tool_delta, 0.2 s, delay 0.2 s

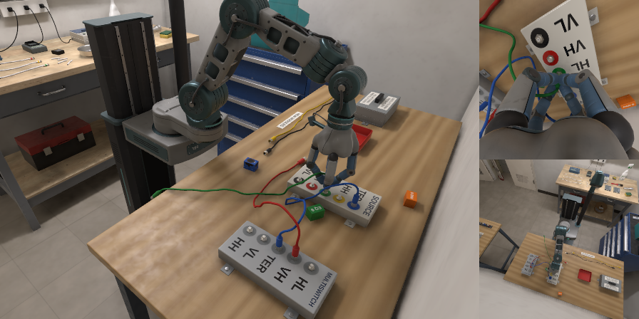R 248 510 624, 0 100 -9, 95 -3 -30, 5, tips 0 -12 155, 9 0 156, 0 12 156, -16 0 157. Base. Camera 583, 1 58 81, 100 -2 0

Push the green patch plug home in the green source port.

R502499513501500500495t500533473i453500450m499453452r551500450 B500500500
